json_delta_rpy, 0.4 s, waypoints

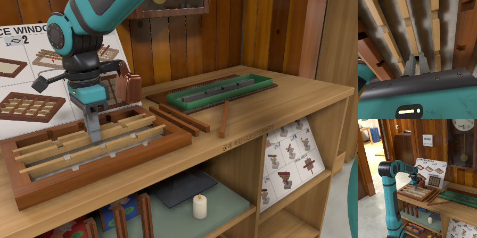R 493 372 34, 0 -1 -100, 94 35 0, 11. Camera -112 325 307, 89 -23 -39, -26 -96 -4

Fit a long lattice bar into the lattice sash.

{"arm": {"position": {"x": 0.3, "y": -0.5, "z": -8.5}, "rotation": {"roll": 0.3, "pitch": 0.4, "yaw": 0.0}, "grip": 0.00}}
